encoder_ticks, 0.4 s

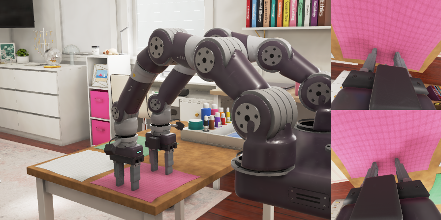R joints -14 52 14 75 0 39 -76, 526 -72 14, -1 0 -100, 100 0 -1, 50. L joints -11 48 22 72 0 38 -79, 529 93 14, 1 -1 -100, -100 0 -1, 50. Torso joints 589. Base. Camera -263 958 465, 59 -79 -19, -80 -60 -2
1888,2637,2210,2903,2051,2496,1185,50,1918,2589,2294,2865,2052,2484,1150,50,589,0,0,2048

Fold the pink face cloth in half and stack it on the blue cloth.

1888,2640,2210,2901,2050,2495,1186,44,1918,2592,2294,2863,2052,2483,1150,42,589,0,0,2048
